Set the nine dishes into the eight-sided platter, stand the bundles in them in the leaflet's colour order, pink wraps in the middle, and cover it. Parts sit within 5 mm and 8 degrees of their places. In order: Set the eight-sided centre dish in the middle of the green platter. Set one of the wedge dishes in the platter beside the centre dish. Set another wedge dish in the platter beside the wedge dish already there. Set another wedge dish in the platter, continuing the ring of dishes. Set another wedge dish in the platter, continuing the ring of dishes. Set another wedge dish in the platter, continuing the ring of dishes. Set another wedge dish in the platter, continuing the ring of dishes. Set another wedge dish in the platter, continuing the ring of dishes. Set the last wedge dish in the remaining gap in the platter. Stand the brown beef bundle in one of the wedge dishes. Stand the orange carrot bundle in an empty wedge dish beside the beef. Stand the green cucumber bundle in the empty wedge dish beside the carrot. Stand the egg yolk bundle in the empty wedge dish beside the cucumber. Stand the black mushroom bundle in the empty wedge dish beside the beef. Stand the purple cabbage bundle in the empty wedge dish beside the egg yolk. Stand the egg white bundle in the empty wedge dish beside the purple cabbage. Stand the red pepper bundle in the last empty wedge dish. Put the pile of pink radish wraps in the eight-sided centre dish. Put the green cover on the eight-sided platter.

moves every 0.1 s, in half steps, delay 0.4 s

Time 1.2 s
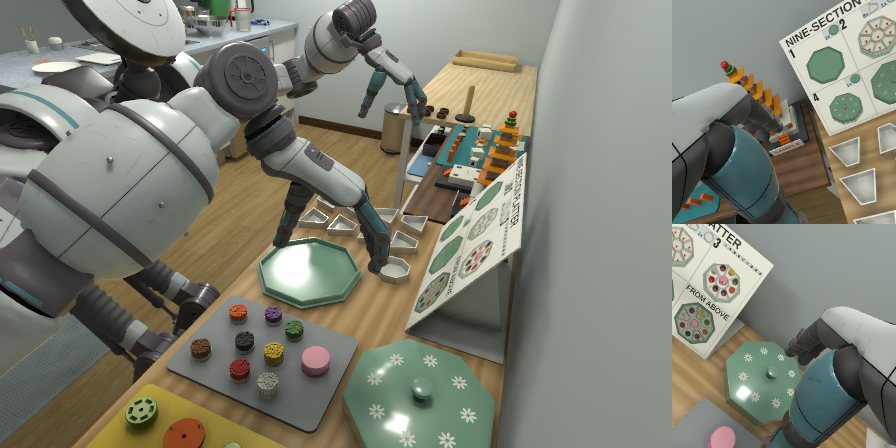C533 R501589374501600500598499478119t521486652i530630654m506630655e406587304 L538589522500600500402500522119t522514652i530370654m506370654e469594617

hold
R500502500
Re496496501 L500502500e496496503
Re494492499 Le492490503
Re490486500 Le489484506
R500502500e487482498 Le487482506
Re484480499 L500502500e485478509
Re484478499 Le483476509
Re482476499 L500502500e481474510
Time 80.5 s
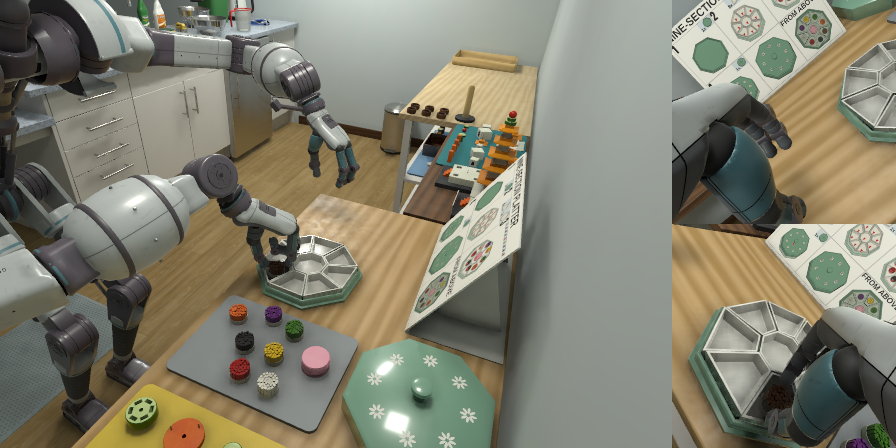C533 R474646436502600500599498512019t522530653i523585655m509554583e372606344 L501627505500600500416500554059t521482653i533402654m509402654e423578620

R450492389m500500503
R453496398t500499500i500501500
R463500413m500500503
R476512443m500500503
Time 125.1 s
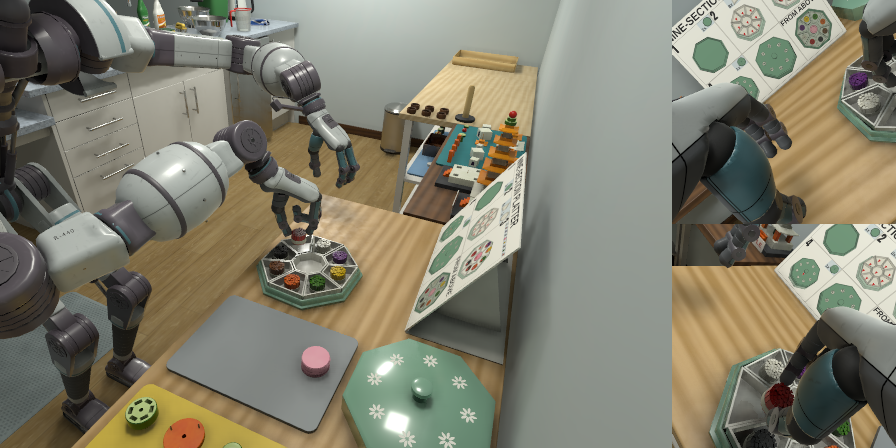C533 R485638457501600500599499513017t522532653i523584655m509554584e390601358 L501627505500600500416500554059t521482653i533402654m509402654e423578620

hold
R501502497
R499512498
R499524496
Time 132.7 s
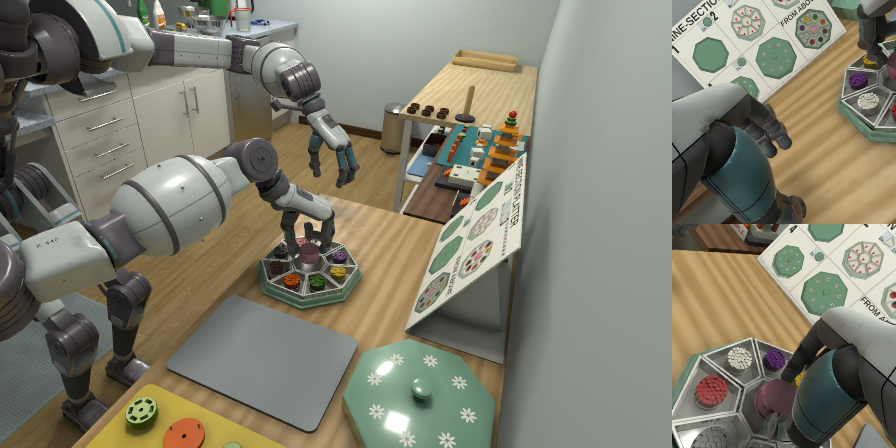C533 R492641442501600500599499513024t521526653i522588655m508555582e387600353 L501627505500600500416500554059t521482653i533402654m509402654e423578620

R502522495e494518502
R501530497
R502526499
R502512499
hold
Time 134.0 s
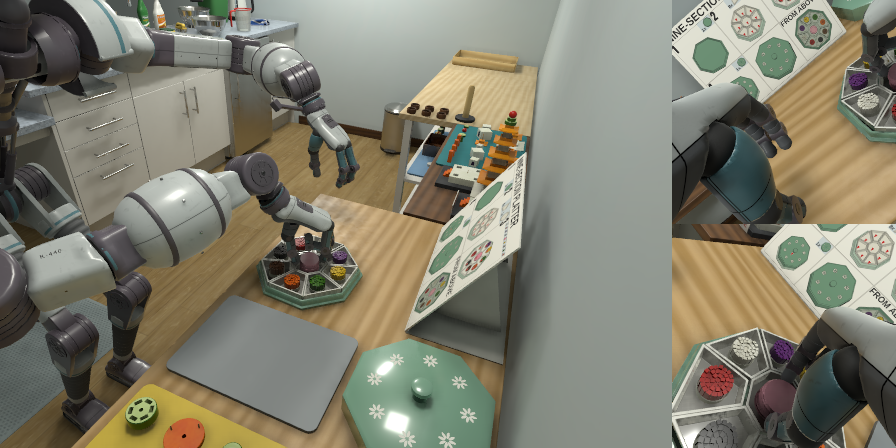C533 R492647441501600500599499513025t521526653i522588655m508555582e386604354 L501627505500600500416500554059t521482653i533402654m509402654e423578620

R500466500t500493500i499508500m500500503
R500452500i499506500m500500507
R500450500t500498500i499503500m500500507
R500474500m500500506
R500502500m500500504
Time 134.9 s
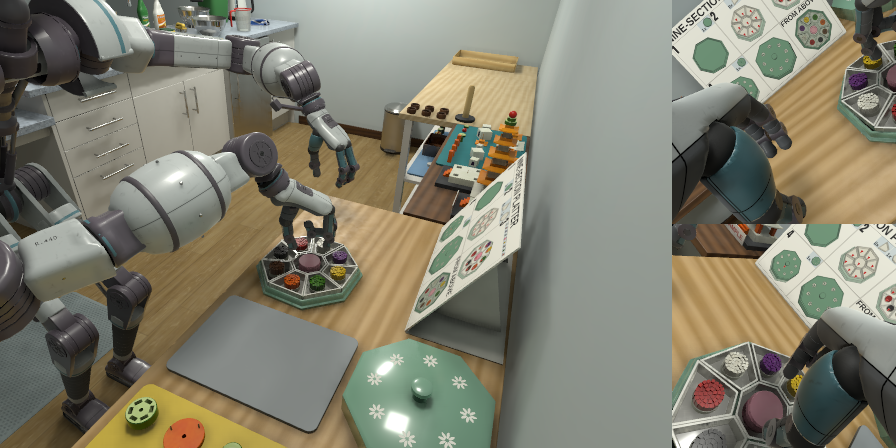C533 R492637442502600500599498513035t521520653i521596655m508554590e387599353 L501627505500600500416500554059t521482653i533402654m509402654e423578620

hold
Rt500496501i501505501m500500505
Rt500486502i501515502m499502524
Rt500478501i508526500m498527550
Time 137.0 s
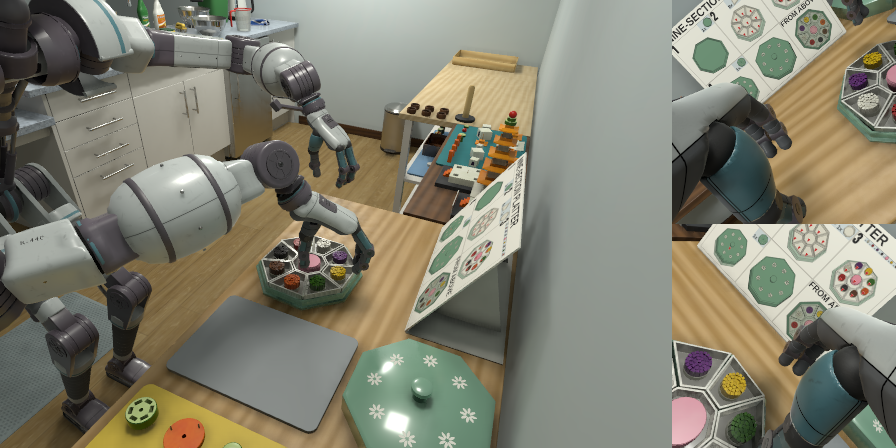C533 R508633414501600501600499496083t521502653i533607655m509605655e387592349 L501627505500600500416500554059t521482653i533402654m509402654e423578620

R567498387499520498500t500512500
R565498388497520499500t500501500i500498500
R566496390497520499500t501503500i500496500m500497500
R561500400497518499500t500501500i500499500m500500499
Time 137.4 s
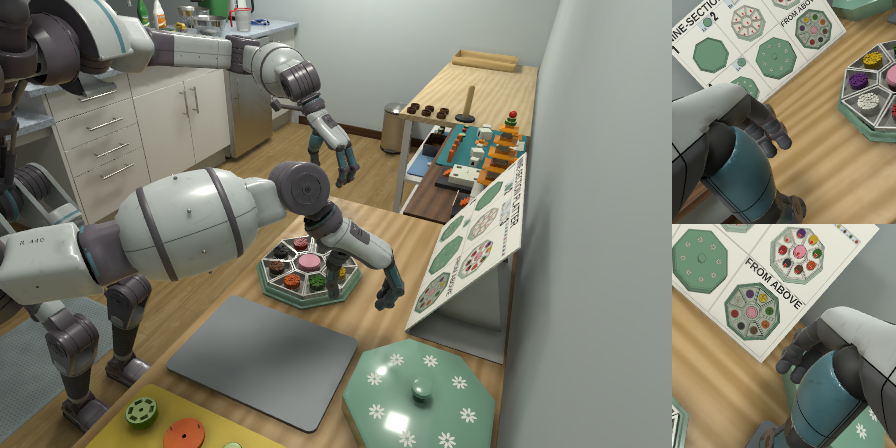C533 R520632393500600500599500483065t521510653i533596655m509595655e389590350 L501627505500600500416500554059t521482653i533402654m509402654e423578620

R552504412497516497500t500505500m500501500
R536512442497510497500t500503500i500500499m500501500
R518520470t500505500i500498500m500498500
R507516491497502499500t500502500i500501500m500501500
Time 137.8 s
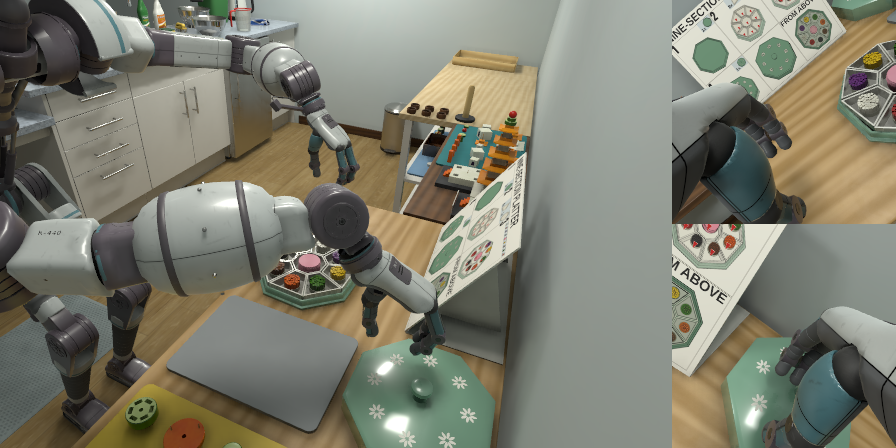C533 R535632366499600501595501468054t521518653i533592655m509592655e398583357 L501627505500600500416500554059t521482653i533402654m509402654e423578620

Rm500501500
hold
R500500500
R500502500
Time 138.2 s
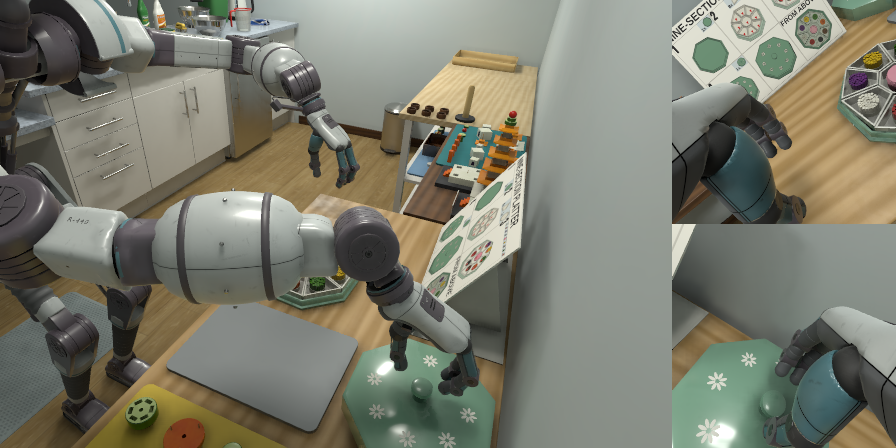C533 R541634355499600501593501462050t521522653i533592654m509593654e402581362 L501627505500600500416500554059t521482653i533402654m509402654e423578620

R500512500
R501524502
R499532503
R498532501t500502500i500498500m500498500
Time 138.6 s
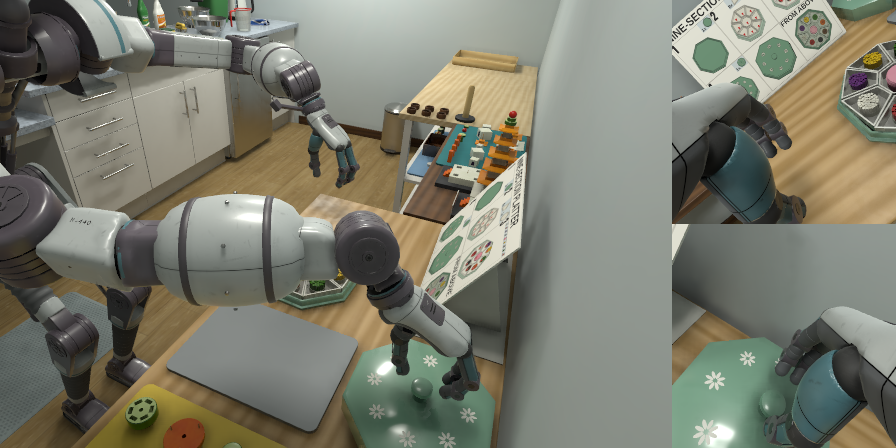C533 R542635355500600500592500461050t521523653i533593655m509593654e402582362 L501627505500600500416500554059t521482653i533402654m509402654e423578620

R498532501t500505500i500495500m500495500
R498526501
R499516503499500498500t500504500i500495500m500495500
Rt500504500i500495500m500495500
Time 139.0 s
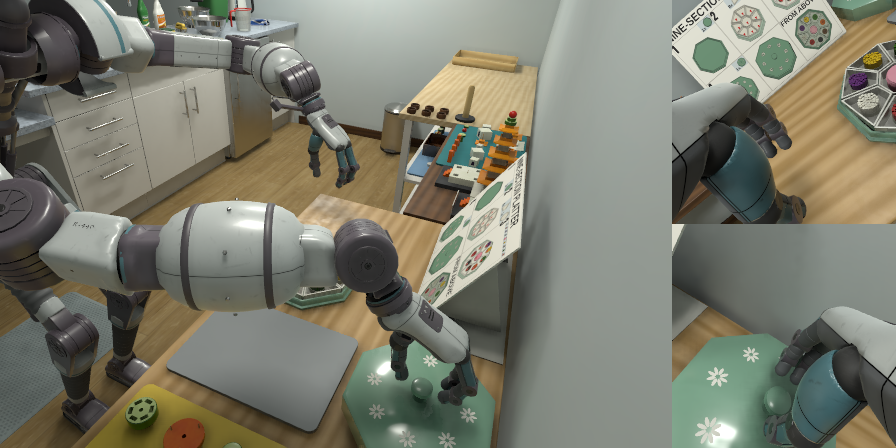C533 R541640355500600500592500461050t521523653i533593655m509593654e402584363 L501627505500600500416500554059t521482653i533402654m509402654e423578620

Rt500504500i500495500m500495500
Rt500504500i500495500m500495500
Rt500505500i500495500m500495500
Rt500505500i500495500m500495500
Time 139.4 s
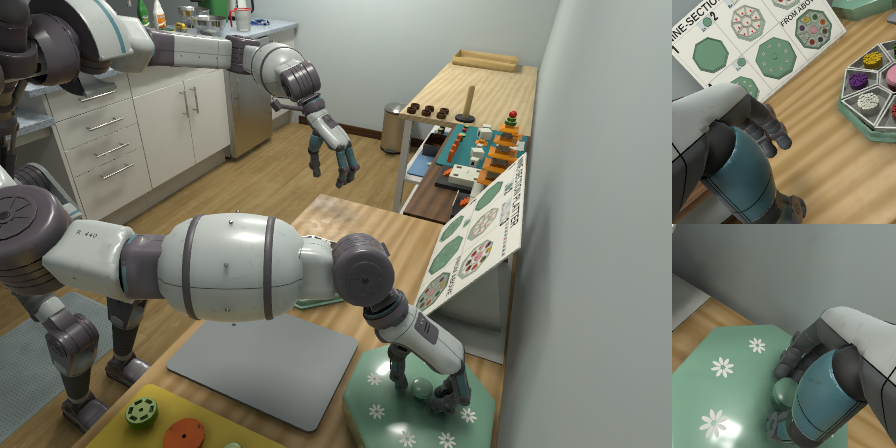C533 R541644355500600500592499461040t521528653i533588655m509588654e401586363 L501627505500600500416500554059t521482653i533402654m509402654e423578620

Rt500505500i500495500m500495500
Rt500505500i500495500m500499500
Rt500506500i500499500m500501500
Rt500506500i500501500
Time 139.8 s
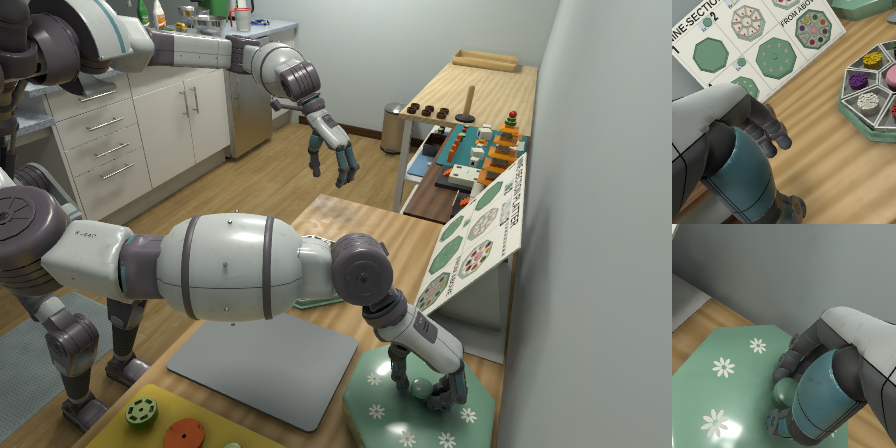C533 R541644355500600500592500461031t521531653i533582655m509582654e401586363 L501627505500600500416500554059t521482653i533402654m509402654e423578620

R502498499t500502499i500498499m500498499
R502480499t501510497i499492498m500493498e499498498
R500456500t502520494i498487497m499489496
R485432506t503527491i498486496m499487495
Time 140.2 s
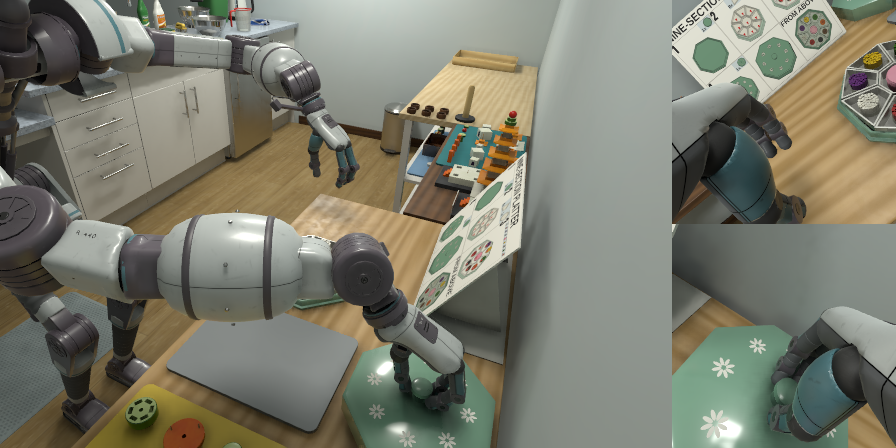C533 R541644355500600500592500461024t521535654i534578655m509580655e401586363 L501627505500600500416500554059t521482653i533402654m509402654e423578620

R463424514
R432440534500502500500i498486495m500488495
R409466553
R408486579e440526448
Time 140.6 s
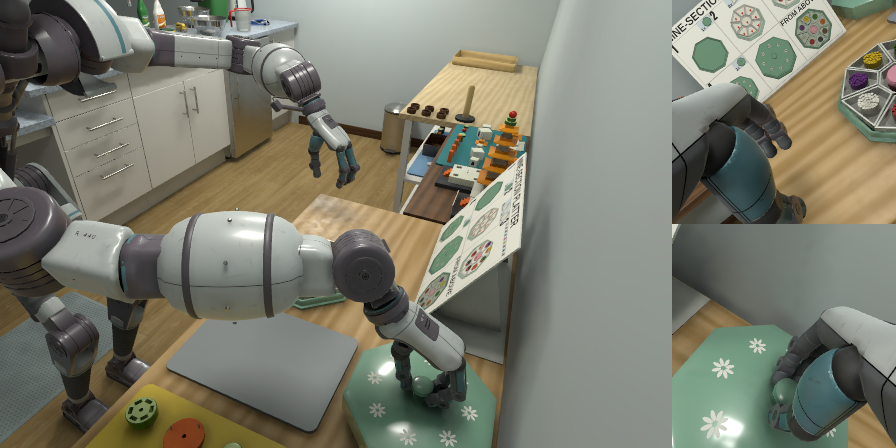C533 R541641355500600500592500461021t521536653i534577655m509578654e401585363 L501627505500600500416500554059t521482653i533402654m509402654e423578620

R421492602501502502500e462526474
R434494621e484518491
R443494626501502504500
R446494625501502504500
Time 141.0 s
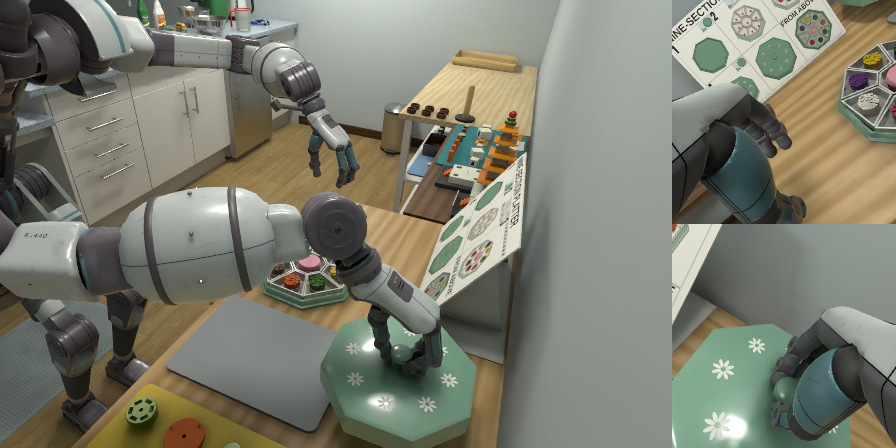C533 R529630362501600499592499460017t521539653i534576654m509577654e390584350 L501627505500600500416500554059t521482653i533402654m509402654e423578620

R449492626503502501500
R449494626501502502500
R450492628501502502500
R452492629501502502500
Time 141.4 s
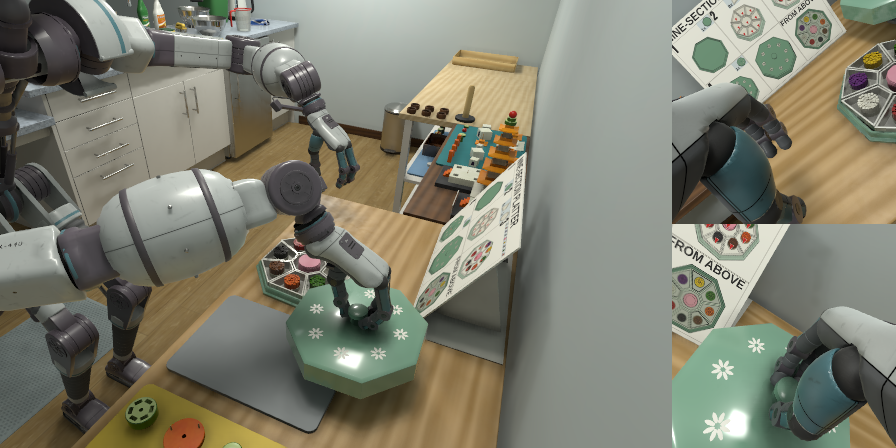C533 R514630385501600499591499459017t521539653i534576654m509577654e385589346 L501627505500600500416500554059t521482653i533402654m509402654e423578620

R452494629501502502500e535520549
R454494618
R460496603501502502500
R471504575e526496531
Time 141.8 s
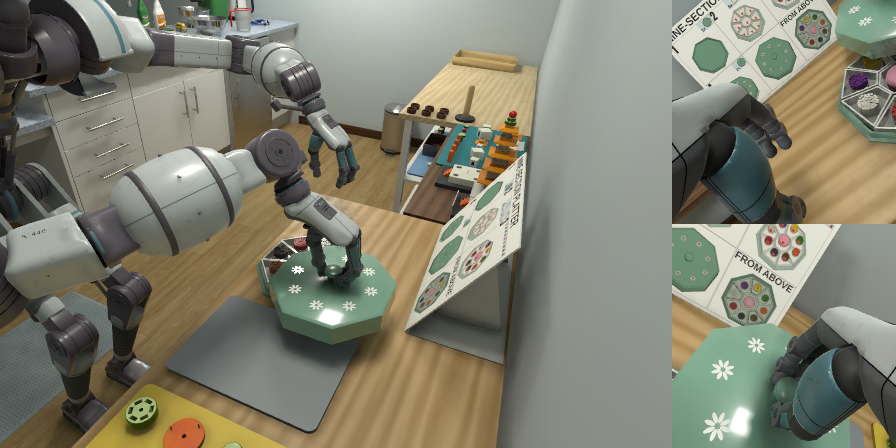C533 R503629411501600499590499457017t521539653i534576654m509577654e388592351 L501627505500600500416500554059t521482653i533402654m509402654e423578620

R482512548e520480514
R493508520e511478502
Re504488500
hold
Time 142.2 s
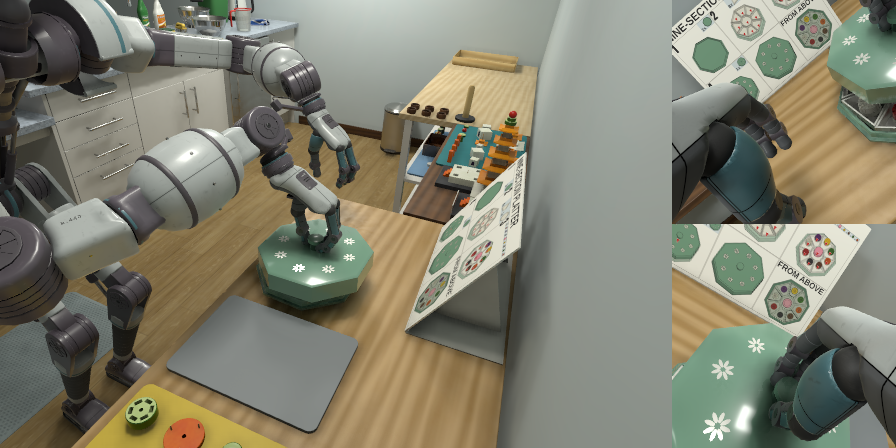C533 R494629436501600500590499456017t521539653i534576654m509577654e395596360 L501627505500600500416500554059t521482653i533402654m509402654e423578620

hold
R498500501505504502500
R497506503508510505500
R499516503
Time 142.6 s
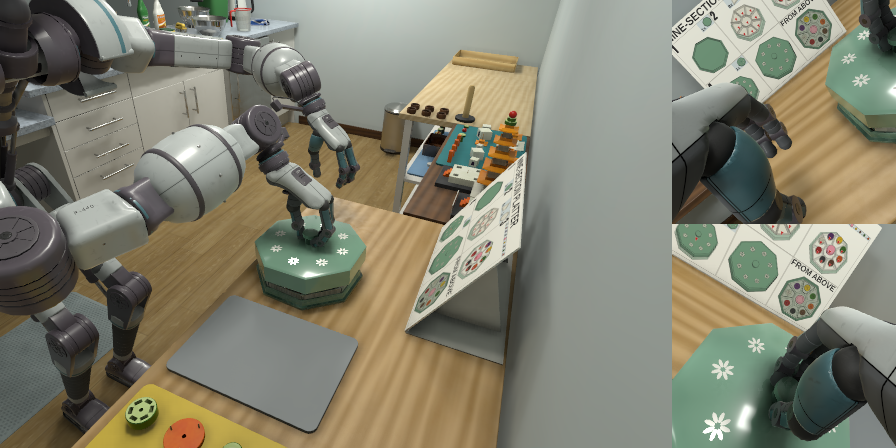C533 R492632442500600500590500456017t521539653i534576654m509577654e398593362 L501627505500600500416500554059t521482653i533402654m509402654e423578620

R500524500
R499528498t505524492m499488495
R498528501
R498526501
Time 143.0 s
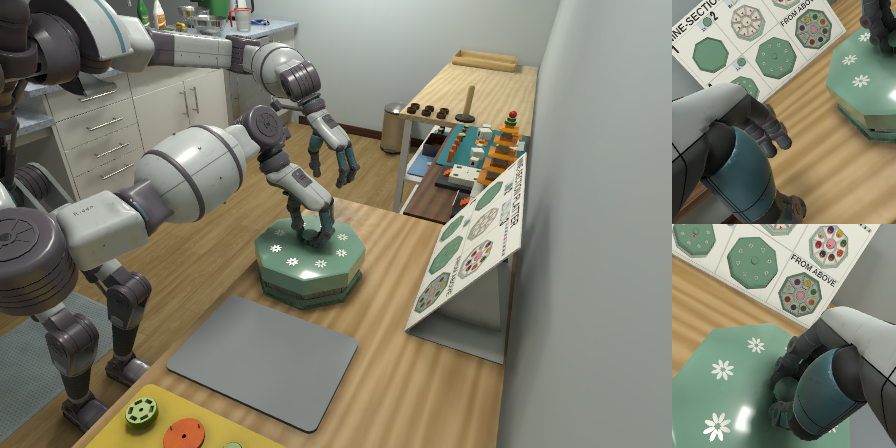C533 R491633442498600503588503453017t521539653i534576654m509577654e397594362 L501627505500600500416500554059t521482653i533402654m509402654e423578620

R498522501
R498512501
hold
hold
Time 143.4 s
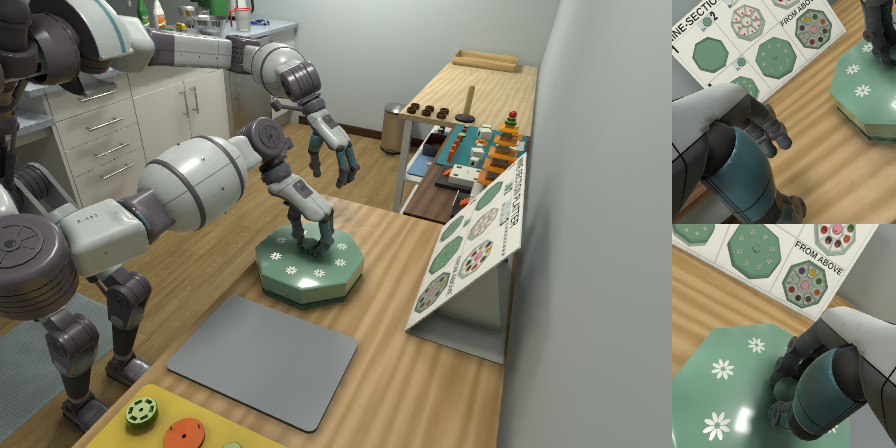C533 R491640442498600504588504452017t522539653i534576654m509577654e397597363 L501627505500600500416500554059t521482653i533402654m509402654e423578620

hold
R500510500t502513497i498493498m500494498
Rt500501500i500500501m500499500
Rt500499500i500501500m500501500
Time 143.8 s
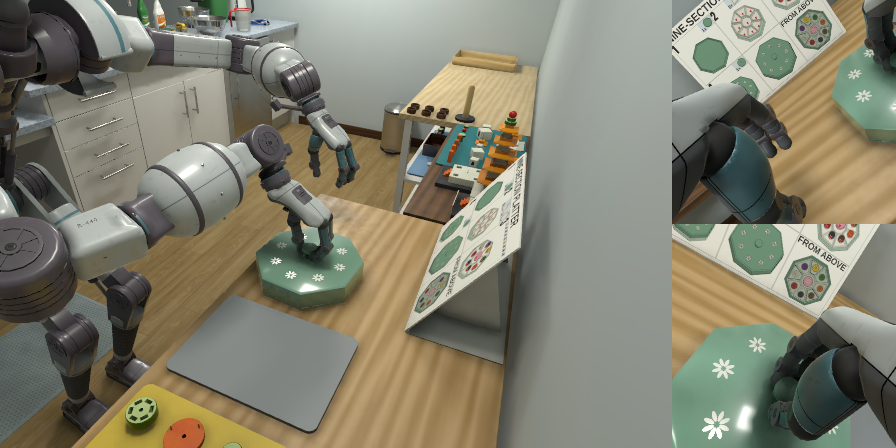C533 R491642442499600503588503452017t522539653i534575654m509577654e396598363 L501627505500600500416500554059t521482653i533402654m509402654e423578620

R498510501
Ri500502500m500502500
Rt500500499i500503500
R498510501501500502500t500496500i500507501m500507501
Rt500491500i500513501m500512501
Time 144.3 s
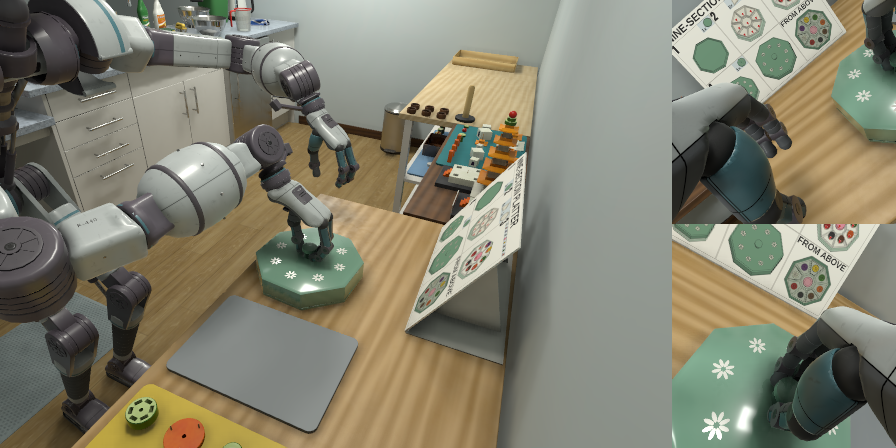C533 R491642442499600503588503452019t522537653i534575654m509577654e396598363 L500627505500600500416500554059t521482653i533402654m509402654e423578620

Rt500489500i500518501m501517501
R501506497i499520501m501517501
R501486497t500496500i499516500m501514501
R499462496t500499500m500508501
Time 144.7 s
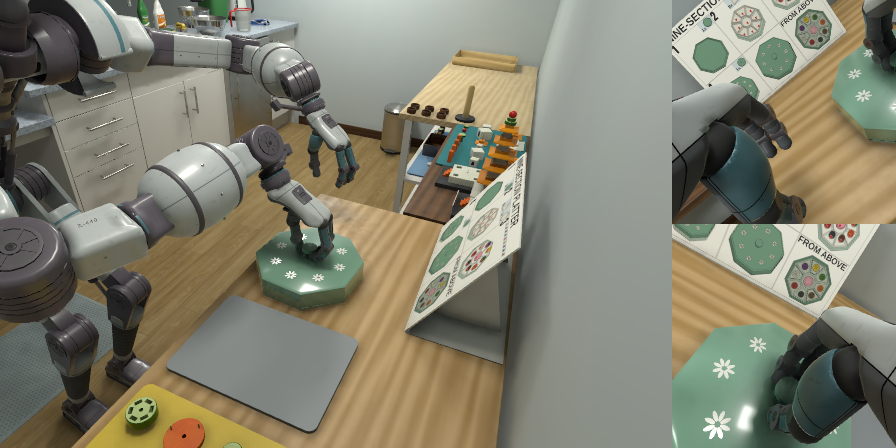C533 R491642443499600504588503452024t522534653i534578654m508579653e396598363 L500627505500600500416500554059t521482653i533402654m509402654e423578620

R489442481501498502500t500497500i500501500m500502500
R472440459500494500500t500494500e476476458
R451458427500490500500t500493500e445486429
R434476403500488500500
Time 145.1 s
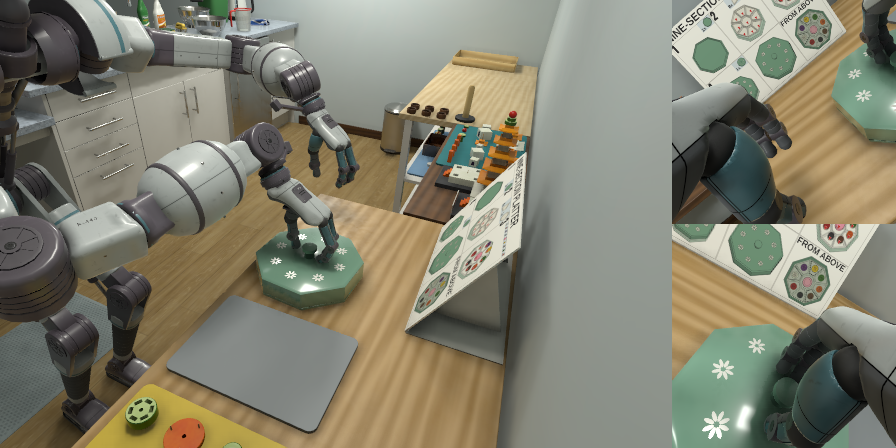C533 R491640442498600504588503452053t521525653i533599654m509598654e396598363 L501627505500600500416500554059t521482653i533402654m509402654e423578620

R427486391497488499500i501500500
R425486391497486499500
R425488391498486501500
R425486391498486501500
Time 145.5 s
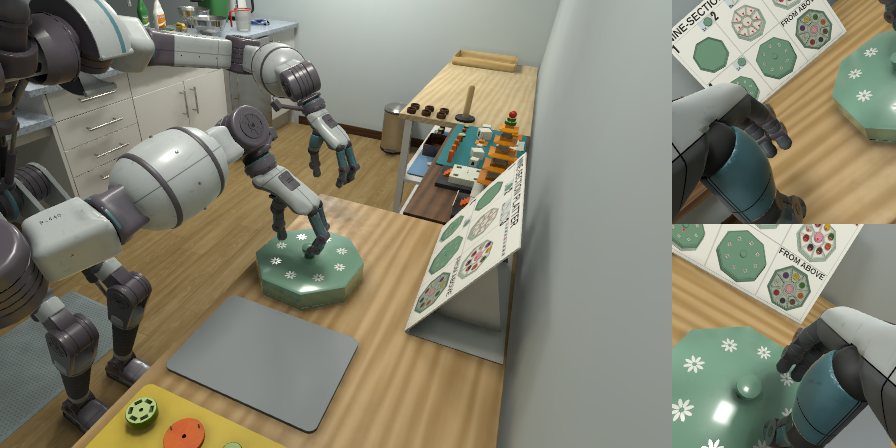C533 R484630432498600503590503457059t521519653i533598654m509599654e391593354 L501627505500600500416500554059t521482653i533402654m509402654e423578620

R424488390500486500500
R427488391500486500500
R432490399498488501500
R442494415498488501500
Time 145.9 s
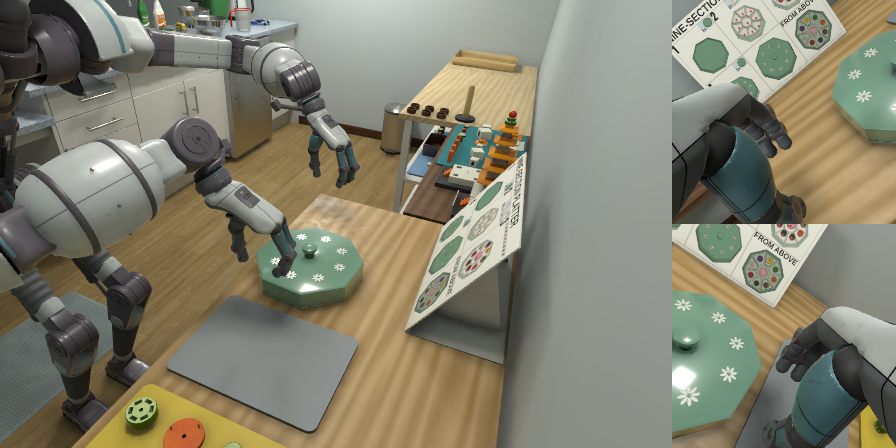C533 R466626406500600501594500467060t521518653i534598654m509599654e362587329 L501627505500600500416500554059t521482653i533402654m509402654e423578620

R461508442
R480518469501496502500
R491516488
R499506496
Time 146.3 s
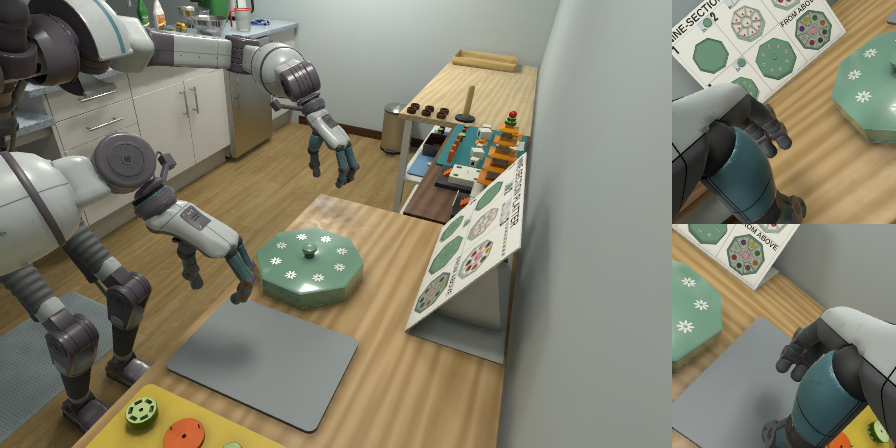C533 R451624384501600500597499476060t521518653i534598654m509599654e336582317 L501626505500600500416500554059t521482653i533402654m509402654e423578620

hold
hold
hold
hold
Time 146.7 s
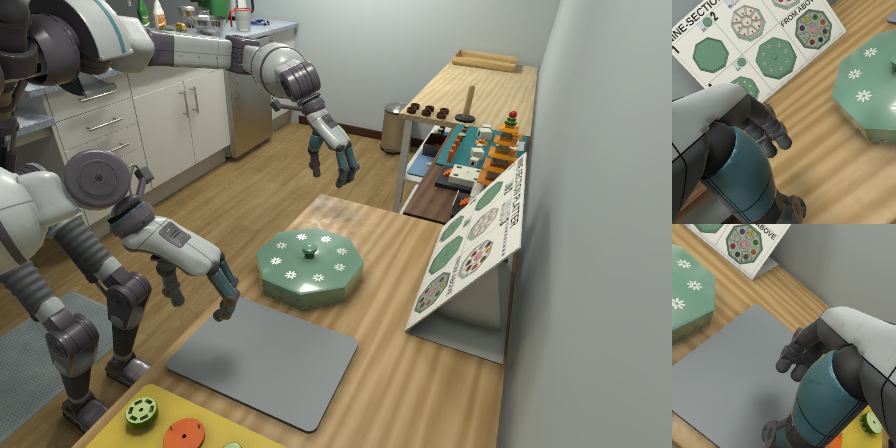C533 R449627380500600500598500478060t521518653i534598654m509599654e330581316 L501627505500600500416500554059t521482653i533402654m509402654e423578620

hold
hold
hold
hold
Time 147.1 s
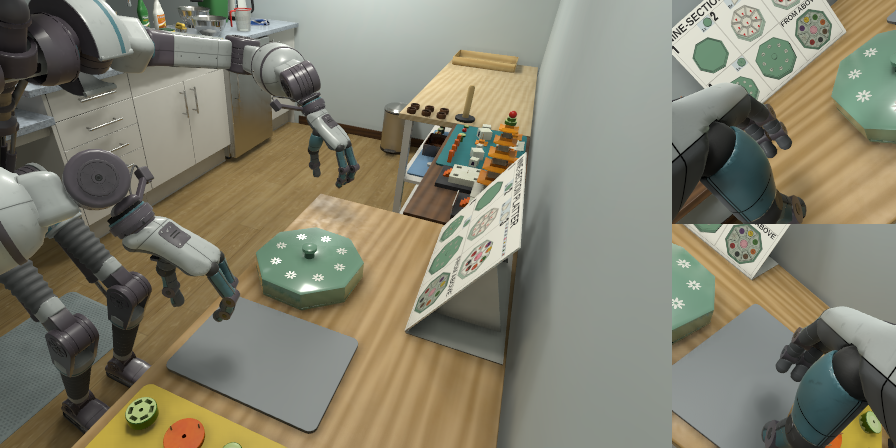C533 R448627380500600500598500478060t521518653i534598654m509599654e330581316 L501627505500600500416500554059t521482653i533402654m509402654e423578620

hold
hold
hold
hold
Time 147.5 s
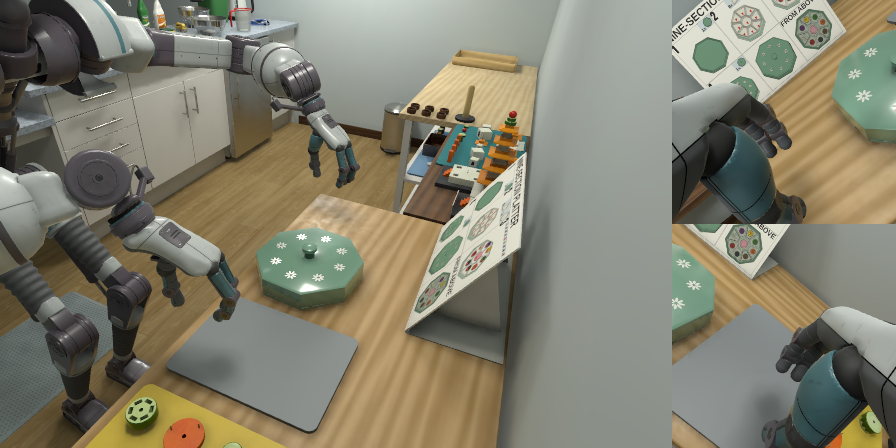C533 R449627380500600500598500478060t521518653i534598654m509599654e330581316 L501627505500600500416500554059t521482653i533402654m509402654e423578620

done
